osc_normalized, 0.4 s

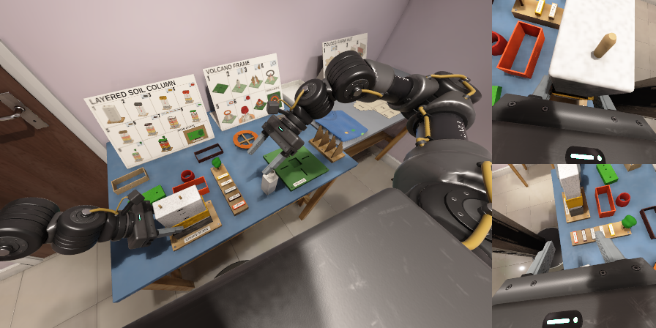R 377 -191 227, -5 71 -71, 100 7 1, 74. L 367 92 96, 6 -70 -71, -100 -8 0, 58. Base. Head -25 52. Camera 118 -31 595, 56 -26 -79, -42 -91 0

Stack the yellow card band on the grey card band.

[0.000, 0.000, 0.000, 0.000, 0.000, 0.000, -0.35, 0.000, 0.000, -0.063, 0.000, 0.000, 0.000, 0.00, 0.000, 0.000, 0.000, 0.000, 0.000]
